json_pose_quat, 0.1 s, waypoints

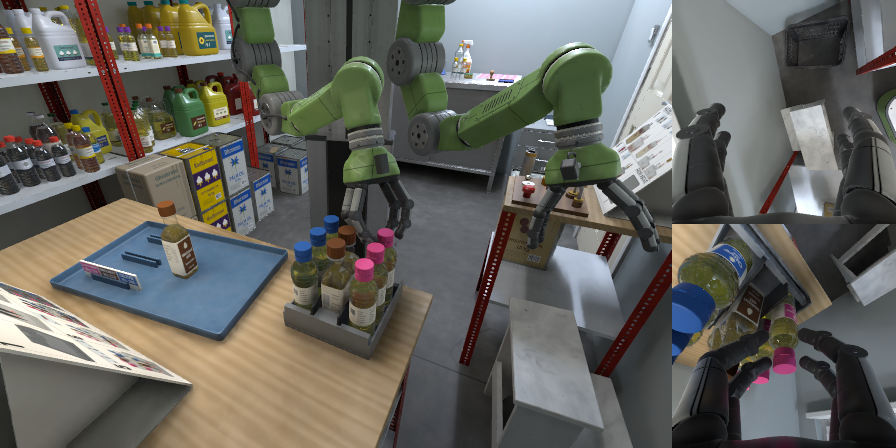R 441 157 151, 34 24 -91, -58 82 0, 31, tips 18 -24 147, 18 23 147, -18 26 146, -18 -23 146. L 421 485 172, 33 27 -91, -45 -80 -40, 126, tips 18 74 147, 18 -74 147, -18 -74 147, -18 74 147. Base. Camera 942 193 472, -83 -19 -52, -22 98 -1
{"right": {"position": [0.441, 0.157, 0.151], "rotation": [0.204, -0.295, 0.931, 0.064], "gripper": 0.031, "thumb": [0.018, -0.024, 0.147], "index": [0.018, 0.023, 0.147], "middle": [-0.018, 0.026, 0.146], "ring": [-0.018, -0.023, 0.146]}, "left": {"position": [0.421, 0.485, 0.172], "rotation": [0.177, -0.940, 0.262, -0.124], "gripper": 0.126, "thumb": [0.018, 0.074, 0.147], "index": [0.018, -0.074, 0.147], "middle": [-0.018, -0.074, 0.147], "ring": [-0.018, 0.074, 0.147]}, "base": [0.000, 0.000, 0.000]}

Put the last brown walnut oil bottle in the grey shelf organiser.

{"right": {"position": [0.440, 0.157, 0.158], "rotation": [0.206, -0.293, 0.932, 0.064], "gripper": 0.043, "thumb": [0.018, -0.032, 0.147], "index": [0.018, 0.032, 0.147], "middle": [-0.018, 0.032, 0.147], "ring": [-0.018, -0.033, 0.147]}}
